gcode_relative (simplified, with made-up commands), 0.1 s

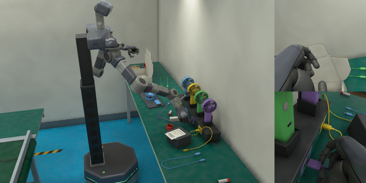R 573 -456 29, 41 -1 -91, -3 -100 -1, 0, tips 12 37 104, 20 56 107, 6 45 62, -10 43 56, -22 42 51. L 349 349 306, 44 -16 -88, -86 -34 -37, 17, tips 17 -25 106, 17 -70 108, 6 -44 74, -10 -40 66, -22 -39 59. Base. Camera -76 -1961 1051, 16 89 -43, 98 -20 -4

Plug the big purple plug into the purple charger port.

T1 G91 G1 X0.0 Y0.0 Z-1.0
T1 M100 (thumb) 0.0 7.0 -5.0
T1 M100 (index) 1.0 -6.0 -5.0
T2 G91 G1 X0.0 Y0.0 Z0.0 A0.0 B0.0 C0.0 S17.3
